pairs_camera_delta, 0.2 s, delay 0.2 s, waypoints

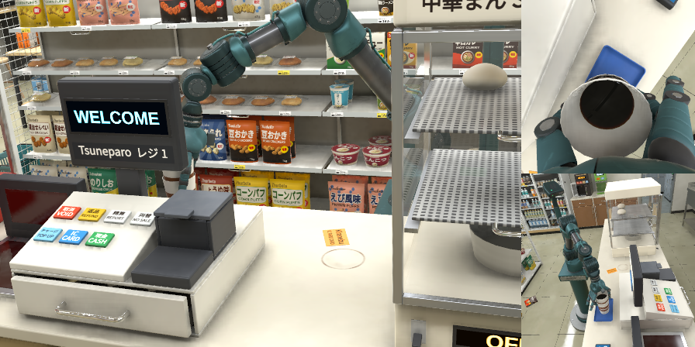R -204 14 1695, -18 94 29, -21 -33 92, 76, tips 0 -51 144, 35 89 140, 12 44 147, -12 42 147, -35 89 140. Camera 701, -8 -93 -35

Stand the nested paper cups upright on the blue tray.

position x=+0 y=+1 z=+0 rotation rx=+0.2 ry=-0.4 rz=+0.1 grip=+25 thumb thumb_x=+0 thumb_y=-14 thumb_z=-1 index index_x=+0 index_y=+10 index_z=-8 middle middle_x=+0 middle_y=+12 middle_z=+0 ring ring_x=+0 ring_y=+13 ring_z=+0 little little_x=+0 little_y=+10 little_z=-8
